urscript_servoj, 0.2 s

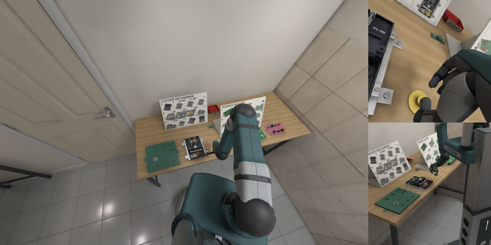R joints -13 77 117 -52 3, 452 105 27, 1 3 -100, 98 18 1, 11, tips 17 28 107, 18 65 108, 6 44 74. Torso joints 936. Base. Head 20 56. Camera 7 198 1004, 52 19 -83, 35 -94 0
servoj([-0.2197, 1.3473, 2.0407, -0.9051, 0.0481])
rq_move(226)
set_thumb([0.017, 0.028, 0.107])
set_index([0.018, 0.065, 0.108])
set_middle([0.006, 0.044, 0.074])
set_torso([0.936])
set_base([0.000, 0.000, 0.0000])
set_head([0.3564, 0.9832])

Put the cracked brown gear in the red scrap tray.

servoj([-0.2903, 1.2852, 2.1440, -0.9748, 0.1595])
rq_move(225)
set_thumb([0.017, 0.029, 0.107])
set_index([0.017, 0.065, 0.107])
set_base([0.000, 0.000, -0.0001])
